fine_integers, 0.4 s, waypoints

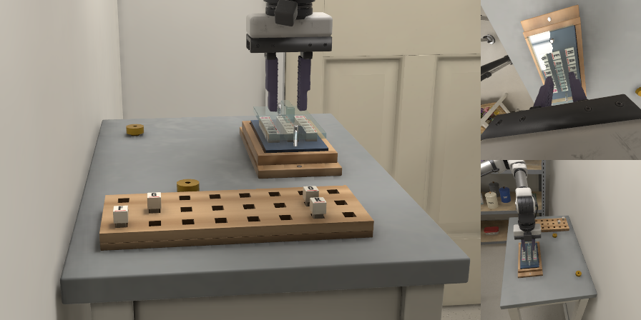R 521 -316 936, 0 0 -100, 94 -35 0, 30. Base. Camera 1052 552 1168, -44 -84 -30, -88 47 0
52063,-31575,93581,25853,17844,-54,3046,0,0,0

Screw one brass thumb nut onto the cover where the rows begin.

56920,-29456,95813,19848,24303,-29,4246,-62,-12,0
